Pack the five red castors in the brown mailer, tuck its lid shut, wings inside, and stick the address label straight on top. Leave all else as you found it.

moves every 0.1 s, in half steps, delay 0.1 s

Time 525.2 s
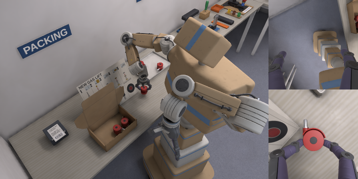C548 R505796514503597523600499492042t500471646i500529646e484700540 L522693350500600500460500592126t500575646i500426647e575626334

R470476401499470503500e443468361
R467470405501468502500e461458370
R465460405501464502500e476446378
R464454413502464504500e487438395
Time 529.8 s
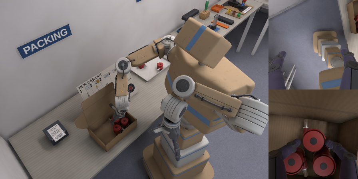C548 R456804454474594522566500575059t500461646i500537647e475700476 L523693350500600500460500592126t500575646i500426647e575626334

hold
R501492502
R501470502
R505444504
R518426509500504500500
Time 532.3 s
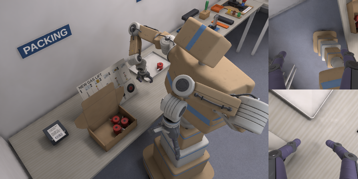C548 R511794537516595526596491473060t500462646i500538647e498693557 L523693350500600500460500592126t500575646i500426647e575626334

R555492591507534496500
R557490590508534498500
R559488589510534497500
R557488585512532496500
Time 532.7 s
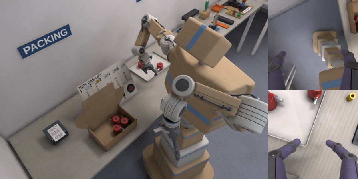C548 R523793557525593526585491448060t500462646i500538647e519687569 L523693350500600500460500592126t500575646i500426647e575626334

R556490584512530496500
R557490585512530496500
R558488587512532496500
R556490588513532498500
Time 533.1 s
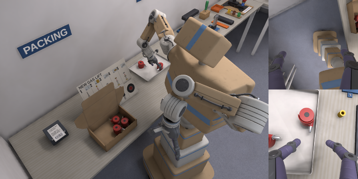C548 R536791576535590526570494429060t500462646i500538647e532681572 L522693350500600500460500592126t500575646i500426647e575626334

R548494581513530498500e519496502
R538496566512524496500e507504501
R524496544508516498500e503506501
R513496520504508500500
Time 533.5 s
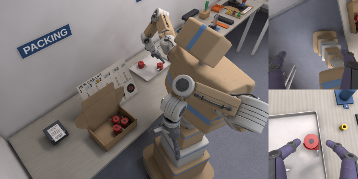C548 R545790593542587525554499416060t500462646i500538647e537679573 L523693350500600500460500592126t500575646i500426647e575626334

R507496505
hold
hold
hold
hold
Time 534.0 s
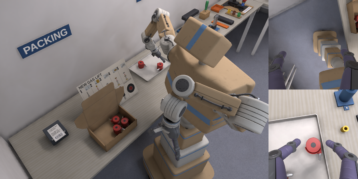C548 R546790594542587526552500415060t500462646i500538647e538679573 L523693350500600500460500592126t500575646i500426647e575626334

R501498497
R500498496
hold
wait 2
R504514498t500497500i500502500
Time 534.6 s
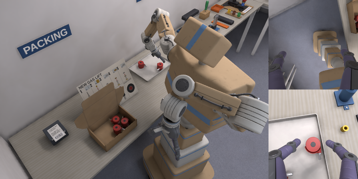C548 R546790594542587526552500415060t500462646i500538647e538680573 L522693350500600500460500592126t500575646i500426647e575626334

R503532501
R503544501i500502500
R500548500e434530489
R499538503503500501500e422522484
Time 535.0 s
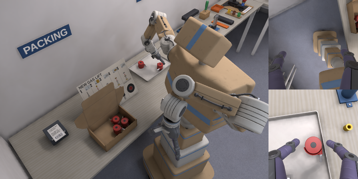C548 R546797594543587526552499415064t500459646i500539646e532684572 L523693350500600500460500592126t500575646i500426647e575626334

R502526499500500500500e435518483
R504512495
hold
hold
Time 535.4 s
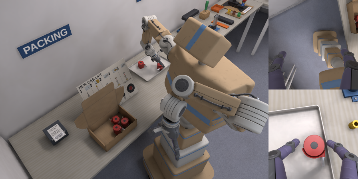C548 R546804594543587526552499415064t500459646i500540646e519688569 L522693350500600500460500592126t500575646i500426647e575626334

hold
R502498499t500505500i500495500
hold
Rt500505500i500495500
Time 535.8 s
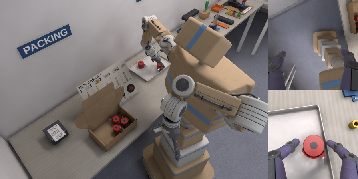C548 R546804594543587526552500415063t500460646i500539647e519688569 L523693350500600500460500592126t500575646i500426647e575626334

Rt500505500i500495500
Rt500505500i500495500
Rt500505500i500495500
Rt500505500i500495500
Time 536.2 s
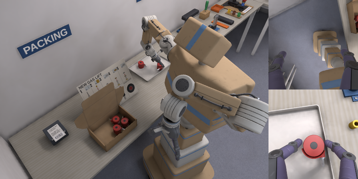C548 R546804594543587526552500415050t500467646i500533647e519688569 L523693350500600500460500592126t500575646i500426647e575626334

Rt500505500i500495500
Rt500504499i500494499
Rt500512497i500481495
Rt500520493i500470489
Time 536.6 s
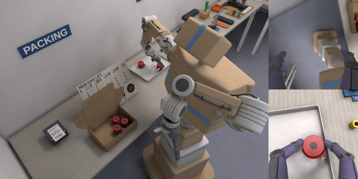C548 R546804594543587526552500415044t500470646i500531647e519688569 L522693350500600500460500592126t500575646i500426647e575626334

Rt500522493i500468488
Rt500523493i500467488
Rt500522493
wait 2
R504468498
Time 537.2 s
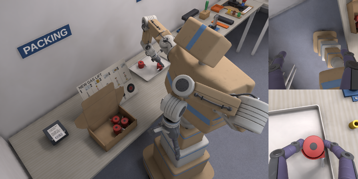C548 R546804594543587526552500415041t500472646i500529646e519688569 L522693350500600500460500592126t500575646i500426647e575626334

R504438498e548448516 Le496500502
R503414496e552432509
R496398493498498501500
R478404475494488501500
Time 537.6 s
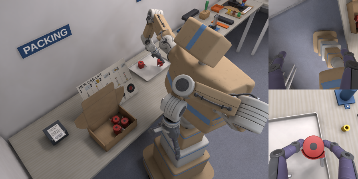C548 R546790594542587526552500415041t500472646i500529646e528678571 L523693350500600500460500592126t500575646i500426647e575626334

R463418454487478502500
R448448432484468504500
R441478420482464505500
R439500412482464505500e481516503
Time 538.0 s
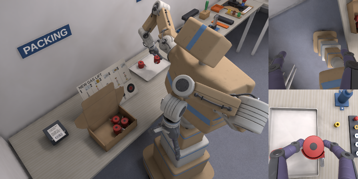C548 R536776582535590525568494427041t500471646i500529646e537665570 L523693350500600500460500592126t500575646i500426647e575626334

R442512408484464504500
R445520409485466505500
R450526411485468505500
R454530409488466506500
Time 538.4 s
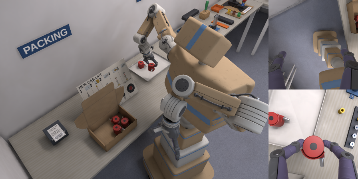C548 R523779563526594522585489448041t500471646i500529646e530671570 L522693350500600500460500592126t500575646i500426647e575626334

R455532406489466505500
R457534407489466505500
R459534406489466505500
R461530405490466507500
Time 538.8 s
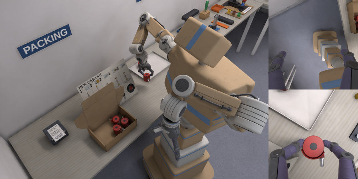C548 R512788543517597520596489473041t500471646i500529646e515683567 L522693350500600500460500592126t500575646i500426647e575626334

R462528403491464509500
R464524404491462509500
R465520401491460509500e428554429
R469514399493458508500e421538415
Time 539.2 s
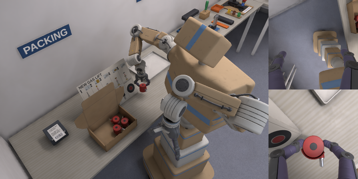C548 R503794522506598517600494502041t500471646i500529646e500699557 L522693350500600500460500592126t500575646i500426647e575626334

R467506396496454509500e417528399
R468494397497452511500e420508388
R469484399497452513500e426488376
R469470399497450513500e435466372
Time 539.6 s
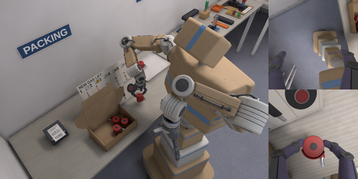C548 R495795499493599513593502536041t500471646i500529646e483705536 L522693350500600500460500592126t500575646i500426647e575626334

R470460405499448512500e452450370
R468450411502448513500e465434374
R463444418505450513500e479418385
R454440423507450514500e493406398
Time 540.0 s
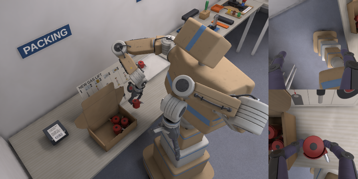C548 R487786478479597508572509569041t500472646i500529646e471694508 L523693350500600500460500592126t500575646i500426647e575626334

R448442428507452514500e505414421
R439450432507454514500e509428453
R429458435509454513500
R420470440509458513500
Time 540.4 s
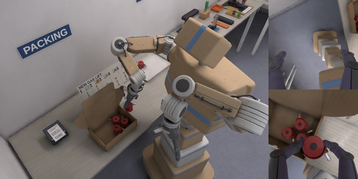C548 R473775463466594505541510591041t500471646i500529646e471676490 L523693350500600500460500592126t500575646i500426647e575626334

R416484444509464513500
R411500449509466513500
R410512451508470512500
R412520455506474512500
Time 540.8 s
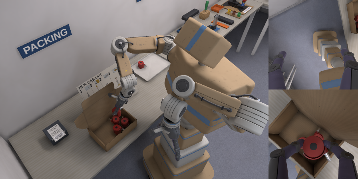C548 R454773450457590501514505599041t500471646i500529646e472674487 L523693350500600500460500592126t500575646i500426647e575626334

R413524457506476512500e496550488
R433522469505482509500
R455516482503488505500
R479506490502494504500
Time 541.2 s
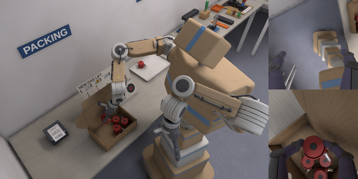C548 R436778441451587499498500600041t500471646i500529646e471682484 L522693350500600500460500592126t500575646i500426647e575626334

hold
R502498504
R502498504498500501500
hold
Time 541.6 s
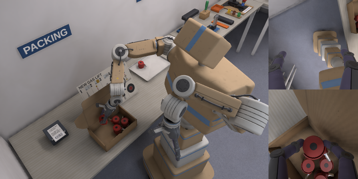C548 R434779440450587499496500600041t500471646i500529646e472683483 L523693350500600500460500592126t500575646i500426647e576626334

R504502503
R504520503
R504540503e503544496
R504562503e504562498
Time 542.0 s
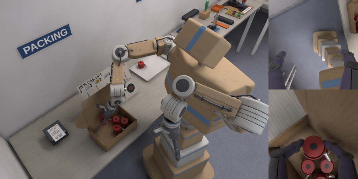C548 R435783440450587498496500600041t500471646i500529646e472684483 L523693350500600500460500592126t500575646i500426647e575626334

R502576504e508566494
R504572503e511562495
R504558503e512558496
R504544503e511544495
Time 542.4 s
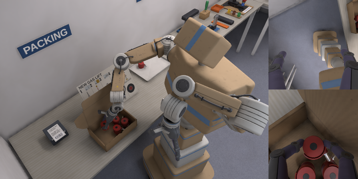C548 R435798441450587498496500600041t500471646i500529646e473698482 L523693350500600500460500592126t500575646i500426647e575626334

R501528502e508528498
R503514501
R503502501
hold
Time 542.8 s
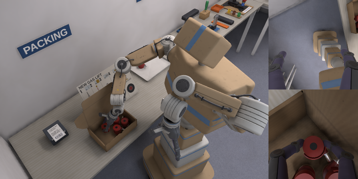C548 R435804441450587498496500600041t500471646i500529646e475704482 L523693350500600500460500592126t500575646i500426647e575626334

hold
hold
hold
R502496504
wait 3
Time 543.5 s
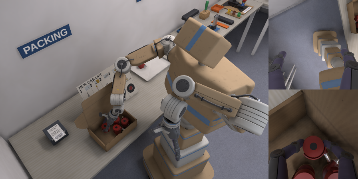C548 R435804441450587498496500600041t500471646i500529646e475704482 L523693350500600500460500592126t500575646i500426647e575626334

R503498501t500511497i500483496
Rt500499500i500499500
Rt500498500i500502500
Rt500496500i500504500
Rt500492500i500508500
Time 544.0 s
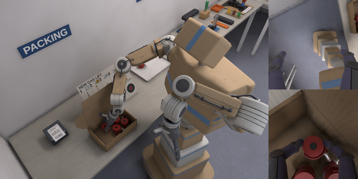C548 R435804441450587498496500600045t500469646i500531646e475704482 L523693350500600500460500592126t500575646i500426647e575626334

Rt500492500
Rt500495500i500505500
hold
hold
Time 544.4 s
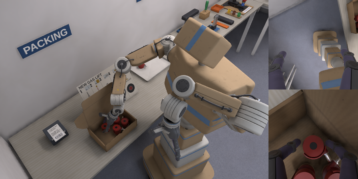C548 R435804441450587498496500600060t500461646i500538646e475704482 L523693350500600500460500592126t500575646i500426647e575626334

hold
R501482502
R501454502
R508428507
R519408515501502497500
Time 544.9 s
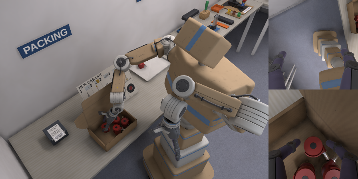C548 R435798441450587498496500600060t500461646i500538646e474701483 L523693350500600500460500592126t500575646i500426647e575626334

R536410527501506497500
R558426543498510496500
R574446557498514496500
R582464564500516496500e497466515
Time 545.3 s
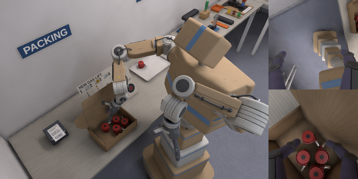C548 R445781448452588499501502600060t500461646i500538646e470690491 L523693350500600500460500592126t500575646i500426647e575626334

R584484563499516494500e500458496
R586504564499516494500e502474486
R587520566499518494500e502494477
R581530566499520494500e504510473
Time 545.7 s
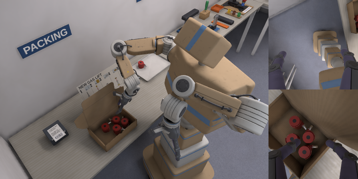C548 R463779462455589502512504599060t500461646i500538646e470683492 L523693350500600500460500592126t500575646i500426647e575626334

R578540570499520494500e504532478
R574546570499518494500
R569548570501518493500
R565548575499518489500
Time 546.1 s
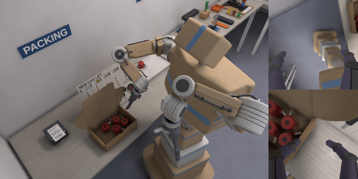C548 R479789477459591507527504596060t500461646i500538646e471689488 L523693350500600500460500592126t500575646i500426647e575626334

R560544577495516487500
R556542584495516485500e508544622
R553536587495518482500e525536678
R552530593494518480500e563522730
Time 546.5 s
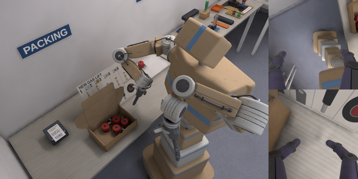C548 R492799494470595509539503592060t500461646i500538646e472701502 L523693350500600500460500592126t500575646i500426647e575626334

R545520596494518483500e608500739
R537510600493518486500e638472708
R531500601494516488500e634448658
R525492602494514492500e619432610
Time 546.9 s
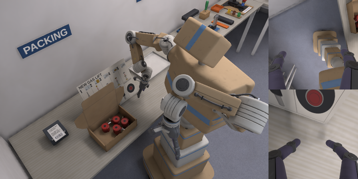C548 R502804516484598510552500585060t500461646i500538646e492702549 L523693351500600500460500592126t500575646i500426647e575626334

R520486602494514496500
R519480598495514498500
R519476603500514500500
R517474604503516505500
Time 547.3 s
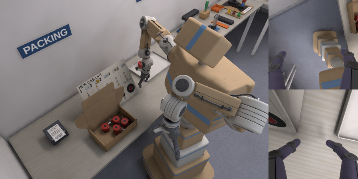C548 R506801539488599508561501579060t500461646i500538646e516688568 L522693350500600500460500592126t500575646i500426647e575626334

R514472603506516508500
R511468600509514509500
R507468602510514511500
R503470602510514511500e552470501
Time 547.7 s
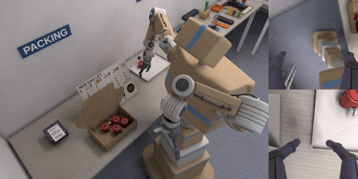C548 R508795562484598515570501571060t500461646i500538646e532676572 L523693350500600500460500592126t500575646i500426647e575626334

R498472602511516508500
R493476600511516508500
R487484598510516506500
R482492601507518505500e496508502
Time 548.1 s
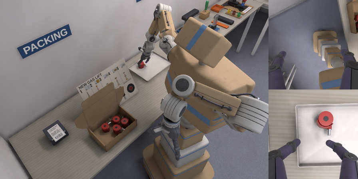C548 R507790585480595524578501563060t500461646i500538646e541670571 L523693350500600500460500592126t500575646i500426647e575626334

R481496586505514502500e490516503
R487498563503510501500
R492500538502508499500
R497498513
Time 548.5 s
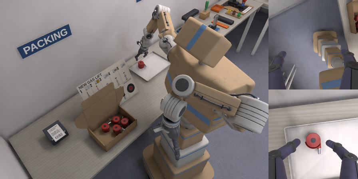C548 R503790602482594528584500555060t500461646i500538646e539673572 L522693350500600500460500592126t500575646i500426647e575626334

R501496502
hold
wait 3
R503498496
hold
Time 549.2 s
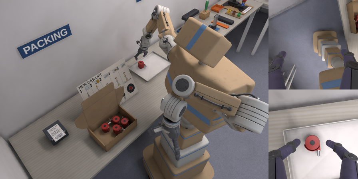C548 R503790603482594529584499554060t500461646i500538646e538673572 L523693350500600500460500592126t500575646i500426647e575626334

R501496497
hold
hold
R502514499t500498500i500502500
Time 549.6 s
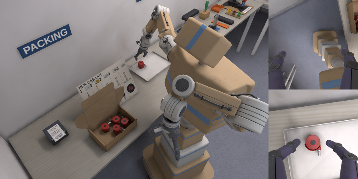C548 R502790603482594529584500554060t500461646i500538646e538673572 L523693350500600500460500592126t500575646i500426647e575626334

R504532498
R501544497
R501550497501500502500
R501542497
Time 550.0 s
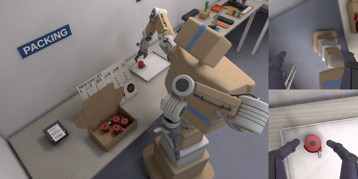C548 R502797603482594529584499554064t500460646i500540646e533678572 L523693350500600500460500592126t500575646i500426647e575626334

R504524498e465520493
R504510498
hold
hold
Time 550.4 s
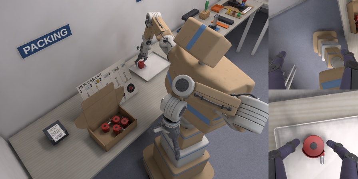C548 R502804602482594529584500554064t500459646i500540646e526683571 L522693350500600500460500592126t500575646i500426647e575626334

hold
Rt500505500i500495500
hold
Rt500505500i500495500
Rt500505500i500495500
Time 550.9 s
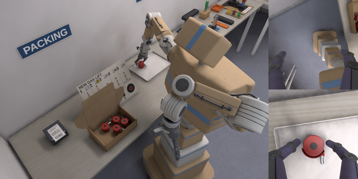C548 R502804602482594529584500554058t500463646i500537646e526683571 L522693350500600500460500592126t500575646i500426647e575626334

Rt500505500i500495500
Rt500505500i500495500
Rt500505500i500495500
Rt500501500i500500501
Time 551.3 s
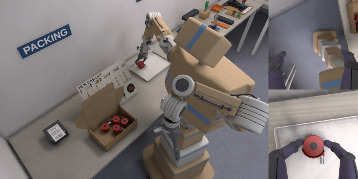C548 R502804602482594529584500554047t500468646i500532647e526683571 L523693350500600500460500592126t500575646i500426647e575626334

Rt500507498i500488497
Rt500515496i500476493
Rt500522493i500467488
hold
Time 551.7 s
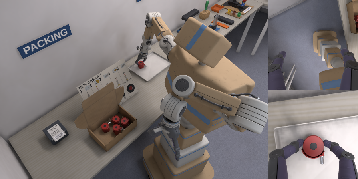C548 R502804602482594529584500554043t500470646i500530646e526683571 L522693350500600500460500592126t500575646i500426647e575626334

Rt500523492i500468488
hold
Rt500522493
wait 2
R504470498e514478502
R504438498e536450504
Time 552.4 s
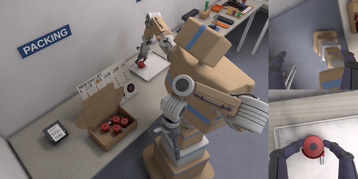C548 R502804602482594529584500554041t500471645i500529646e526683571 L522693350500600500460500592126t500575646i500426647e575626334

R506412499e553432502
R507402492500498500500e561426496
R524424468499490498500e552438492
R541462439496480497500e538458492
